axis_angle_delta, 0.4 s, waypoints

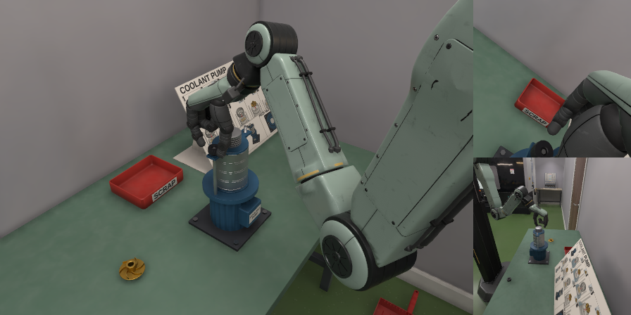R 527 -130 266, 0 0 -100, 100 7 0, 25, tips 26 23 149, 20 82 150, 8 52 89, -13 48 79. Camera 85 327 678, 51 -64 -58, -77 -63 1

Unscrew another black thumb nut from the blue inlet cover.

position: -2.9 -0.8 -0.1; rotation: -0.34 -0.85 0.40 0.4; gripper: 1.6; thumb: -0.7 0.8 -0.1; index: 0.0 -0.1 0.0; middle: 0.0 0.0 -0.1; ring: 0.0 0.0 0.0
